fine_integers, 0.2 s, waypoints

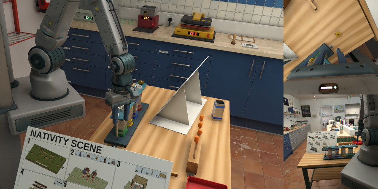R 222 -329 163, 1 -1 -100, -100 -7 -1, 39. Base. Camera -248 -1070 714, 54 71 -45, 82 -57 8
22153,-32920,16281,22995,-21379,208,3944,0,0,0

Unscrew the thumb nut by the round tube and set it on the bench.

25877,-29250,17675,20447,-23869,23,3944,-26,2,-3
